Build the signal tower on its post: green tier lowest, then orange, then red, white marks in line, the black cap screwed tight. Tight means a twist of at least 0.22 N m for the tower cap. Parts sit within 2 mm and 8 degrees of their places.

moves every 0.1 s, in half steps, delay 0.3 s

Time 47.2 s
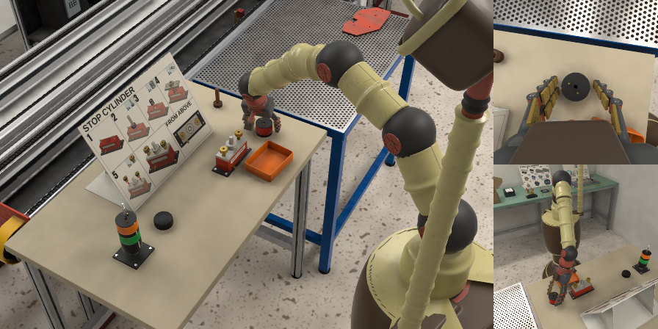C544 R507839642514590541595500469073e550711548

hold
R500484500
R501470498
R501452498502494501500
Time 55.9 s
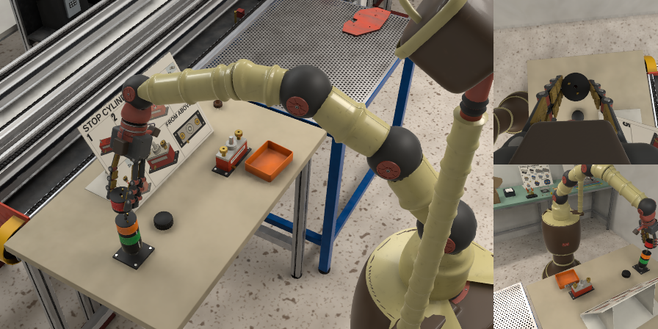C544 R416789519477590463416501555055e527698508

R504528500
R503542499
R502542501
R503534499
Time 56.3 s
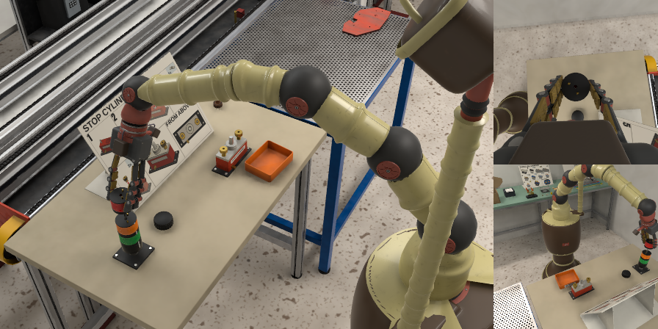C544 R416791518477590462416502555055e527698508

R504520500
R504512500
R504510500
R503508499
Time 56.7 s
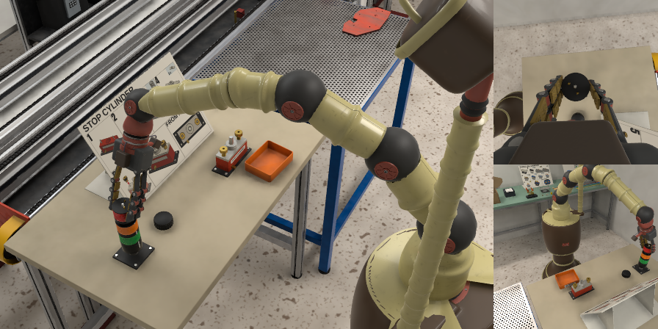C544 R416799518477590462416502555055e525701508

hold
hold
R503498499500500500525
R503496499
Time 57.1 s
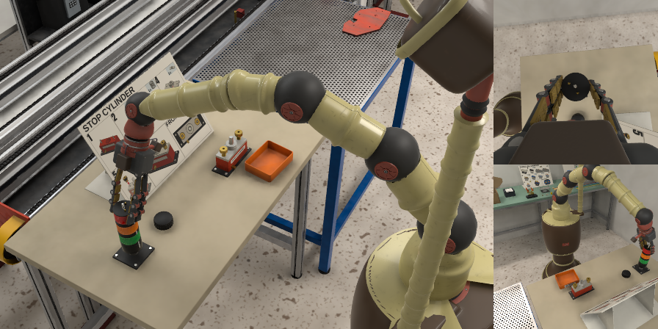C544 R416802518477590462416502555055e525702509

hold
hold
hold
hold
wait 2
